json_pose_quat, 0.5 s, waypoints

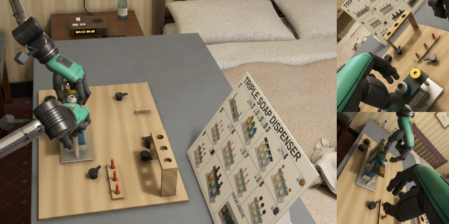R 482 -237 190, 13 24 -96, 19 95 26, 22, tips 15 28 125, 23 65 125, 7 65 125, -10 40 66, -22 39 60. L 495 -49 167, 0 -3 -100, -94 35 -1, 20, tips 15 -29 125, 24 -64 125, 6 -64 126, -10 -40 66, -21 -39 59. Base. Camera 483 -1174 902, 20 80 -56, 98 -22 4
{"right": {"position": [0.482, -0.237, 0.190], "rotation": [0.051, 0.103, 0.985, 0.125], "gripper": 0.022, "thumb": [0.015, 0.028, 0.125], "index": [0.023, 0.065, 0.125], "middle": [0.007, 0.065, 0.125], "ring": [-0.010, 0.040, 0.066], "little": [-0.022, 0.039, 0.060]}, "left": {"position": [0.495, -0.049, 0.167], "rotation": [0.010, 0.570, -0.822, 0.014], "gripper": 0.020, "thumb": [0.015, -0.029, 0.125], "index": [0.024, -0.064, 0.125], "middle": [0.006, -0.064, 0.126], "ring": [-0.010, -0.040, 0.066], "little": [-0.021, -0.039, 0.059]}, "base": [0.000, 0.000, 0.000]}

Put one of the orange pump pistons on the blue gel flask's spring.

{"right": {"position": [0.580, -0.259, 0.085], "rotation": [0.006, 0.249, 0.969, 0.009], "gripper": 0.021, "thumb": [0.015, 0.029, 0.125], "index": [0.023, 0.066, 0.125], "middle": [0.007, 0.064, 0.125]}, "left": {"position": [0.483, 0.111, 0.191], "rotation": [-0.033, 0.350, -0.934, 0.062], "little": [-0.022, -0.039, 0.059]}}
